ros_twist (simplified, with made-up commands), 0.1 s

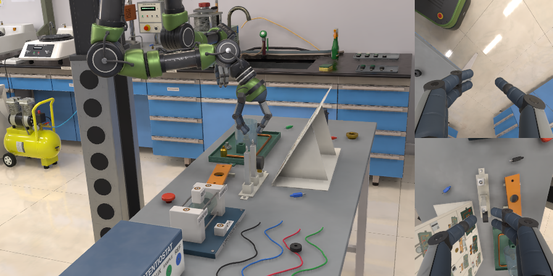R 397 -166 186, 0 0 -100, -98 19 0, 24, tips 0 -21 145, 12 20 147, -12 20 147. L 181 619 150, 0 0 -100, -47 88 0, 38, tips 0 29 145, 12 -27 146, -12 -27 147. Base. Camera 541 -1614 651, -18 93 -32, 98 17 -5

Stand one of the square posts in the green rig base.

right_twist: {linear: {x: -0.001, y: -0.001, z: -0.116}, angular: {x: 0.00, y: 0.00, z: -0.04}}
right_gripper: {position: 0.025}
right_thumb: {thumb_x: 0.000, thumb_y: 0.000, thumb_z: 0.000}
right_index: {index_x: 0.000, index_y: 0.000, index_z: 0.000}
right_middle: {middle_x: 0.000, middle_y: 0.000, middle_z: 0.000}
left_twist: {linear: {x: 0.000, y: 0.000, z: 0.000}, angular: {x: 0.00, y: 0.00, z: 0.00}}
left_gripper: {position: 0.038}
left_thumb: {thumb_x: 0.000, thumb_y: 0.000, thumb_z: 0.000}
left_index: {index_x: 0.000, index_y: 0.000, index_z: 0.000}
left_middle: {middle_x: 0.000, middle_y: 0.000, middle_z: 0.000}
cmd_vel: {linear: {x: 0.000, y: 0.000}, angular: {z: 0.00}}
